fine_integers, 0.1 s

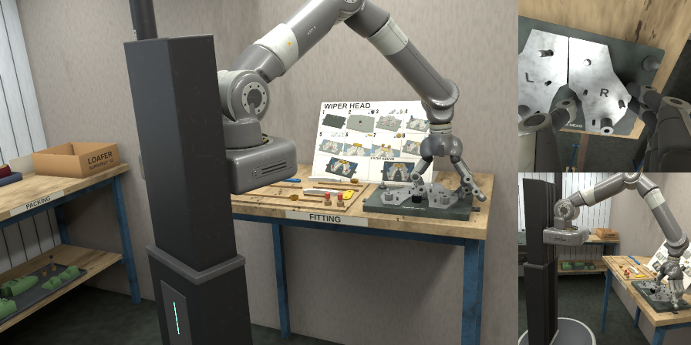R 640 -160 45, -2 -6 -100, 53 -85 4, 79, tips 0 -51 176, 30 44 178, 0 51 178, -30 102 174. Base. Camera -561 -864 523, 59 76 -27, 77 -63 -9
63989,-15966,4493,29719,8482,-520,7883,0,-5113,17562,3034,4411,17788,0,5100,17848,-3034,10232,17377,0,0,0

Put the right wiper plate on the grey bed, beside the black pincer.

64011,-15776,4580,29670,8472,-696,6432,0,-1367,16680,3034,1865,17278,0,1803,17206,-3034,10825,16941,1,0,2
